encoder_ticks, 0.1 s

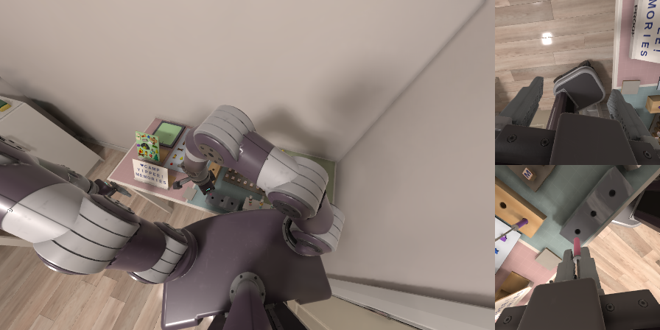R joints -52 33 24 96 -1 26 117, 304 119 157, 1 0 -100, -90 -43 -1, 11. L joints 52 13 25 113 0 28 -4, 263 445 234, 0 1 -100, 74 -68 0, 94. Torso joints 779. Base. Camera 8 -7 857, 49 -8 -87, -15 -99 0
1459,2427,2327,3144,2039,2339,3380,11,2635,2196,2337,3330,2046,2371,2003,94,779,0,0,2048

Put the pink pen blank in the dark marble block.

1460,2434,2332,3142,2039,2327,3379,0,2635,2196,2338,3330,2046,2371,2002,94,779,0,0,2048
